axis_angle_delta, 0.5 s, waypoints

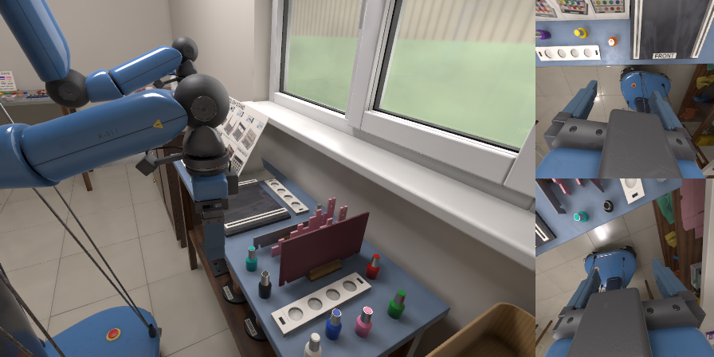R 445 -222 226, 0 0 -100, 0 -100 0, 94. L 442 304 264, 0 0 -100, 0 -100 0, 94. Base. Camera 420 -615 535, 27 85 -46, 96 -28 3

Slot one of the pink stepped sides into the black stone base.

right position: -0.1 0.0 0.0
left position: 0.0 0.0 0.0
base: 8.0 -2.3 4.9
